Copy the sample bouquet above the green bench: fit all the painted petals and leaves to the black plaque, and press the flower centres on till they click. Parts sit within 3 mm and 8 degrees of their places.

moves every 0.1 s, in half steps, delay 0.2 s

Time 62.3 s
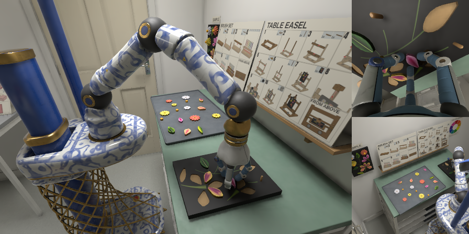C529 R537610342499600500557500418032t500477646i522513647m480512647e485506390

R480458545500506500500
R470468572500508500500
R462484596502510499500
R457494608501512502500
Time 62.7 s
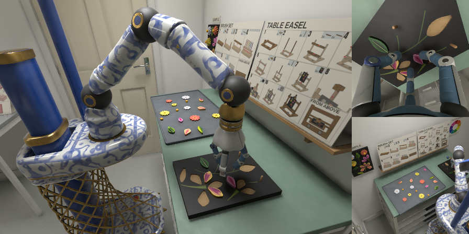C529 R534601350500600499554499416044t500470646i526515647m474515647e480500395

R455498613501514502500
R454500616501514502500
R452500617501514502500
R453500614503512501500
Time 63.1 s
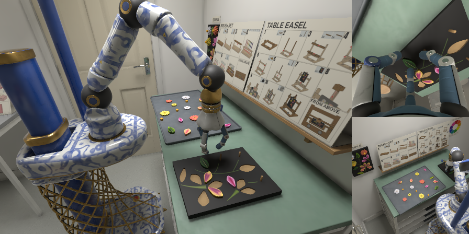C529 R524600373501600499546499411045t500470646i526515647m474515647e469489407

R456500609503512501500
R460502599501512504500e460484537
R465502588501510504500e467490533
R471506576503508501500
